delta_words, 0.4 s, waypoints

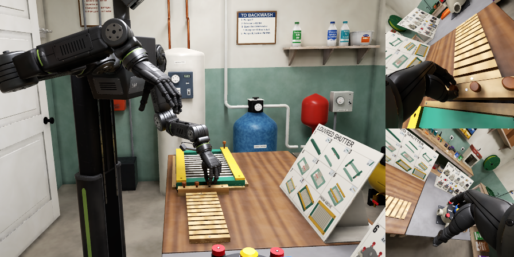R -84 126 817, 0 100 0, 95 0 -33, 81, tips 13 -10 103, 18 89 104, 3 90 105, -11 90 102, -24 88 86. L 57 487 1239, 0 100 0, -55 0 84, 12, tips 12 -25 105, 20 -49 106, 5 -50 106, -9 -34 55, -18 -33 50. Base. Camera 539, 0 21 98, 100 2 0

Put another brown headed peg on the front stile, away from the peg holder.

R right 0 L up 10 close 12t501484495i499506498m500506497r500500497l501500498 B500500500
